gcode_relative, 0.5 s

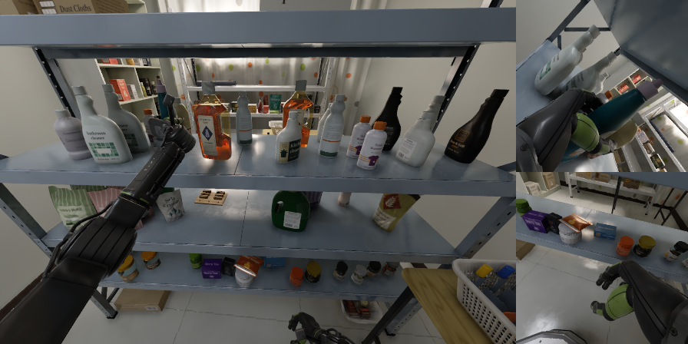R 348 -172 593, -1 46 -89, 96 -25 -13, 30, tips 15 24 125, 24 70 125, 7 70 125, -10 40 66, -21 39 59. L 807 237 1287, 100 -8 -1, -8 -100 -1, 65, tips 15 -4 125, 21 -85 126, 4 -84 125, -12 -84 121, -27 -82 111. Base. Head -7 30. Camera 113 -12 1436, 86 -10 -50, -12 -99 0

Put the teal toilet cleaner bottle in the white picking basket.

T1 G91 G1 X0.0 Y0.0 Z0.0 A0.0 B0.0 C0.0 S30.4
T2 G91 G1 X0.0 Y0.0 Z0.0 A0.0 B0.0 C0.0 S52.6
T2 M100 (thumb) 0.0 -2.6 0.0
T2 M100 (index) -0.1 7.1 0.0
T2 M100 (middle) 0.1 7.5 0.1
T2 M100 (ring) -0.8 7.5 0.0
T2 M100 (little) -0.5 -4.8 0.0
